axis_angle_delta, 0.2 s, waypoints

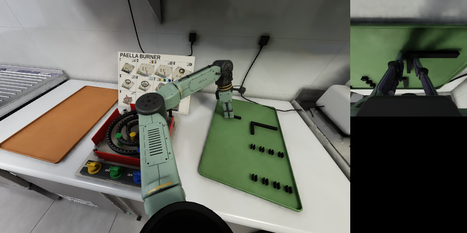R 806 -165 29, -7 -37 -93, 98 -18 0, 25. Base. Head 11 43. Camera 237 16 488, 72 14 -68, 20 -98 0

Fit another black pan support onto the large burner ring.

position: 0.0 0.0 0.0; gripper: 0.0
base: 0.0 0.0 0.0
head: -0.2 0.0
